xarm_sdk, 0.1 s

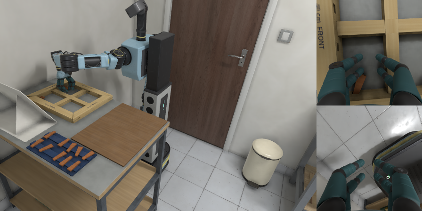R 149 -281 373, 0 0 -100, -83 56 0, 20, tips 19 -18 131, 19 18 131, -19 18 131, -19 -18 131. L 374 368 872, -31 6 -95, 8 100 4, 27, tips 19 21 131, 19 -22 131, -19 -20 131, -19 27 131. Base. Camera -755 1266 1634, 38 -76 -53, -87 -49 8
right.set_servo_cartesian([149.4, -280.9, 373.0, 179.8, -0.1, -124.0])
right.set_gripper_position(150)
right.move_thumb(18.6, -17.9, 131.3)
right.move_index(18.6, 18.0, 131.3)
right.move_middle(-18.6, 18.0, 131.3)
right.move_ring(-18.6, -18.0, 131.3)
left.set_servo_cartesian([374.1, 367.6, 872.1, 177.6, -18.5, 176.2])
left.set_gripper_position(204)
left.move_thumb(18.6, 21.4, 131.1)
left.move_index(18.6, -21.5, 131.2)
left.move_middle(-18.6, -20.0, 130.9)
left.move_ring(-18.6, 26.9, 130.9)
base.move(0.0, 0.0, 0.0)

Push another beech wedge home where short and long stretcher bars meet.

right.set_servo_cartesian([149.4, -280.7, 373.1, 179.8, 0.0, -124.0])
right.set_gripper_position(151)
right.move_thumb(18.6, -18.0, 131.3)
right.move_index(18.6, 18.0, 131.5)
right.move_middle(-18.6, 18.0, 131.5)
right.move_ring(-18.6, -18.0, 131.5)
left.set_servo_cartesian([378.6, 364.8, 872.5, 177.2, -18.1, 179.7])
left.set_gripper_position(202)
left.move_index(18.6, -20.9, 131.1)
left.move_middle(-18.6, -19.0, 131.9)
left.move_ring(-18.6, 27.0, 130.8)
base.move(-0.1, 0.2, 0.0)
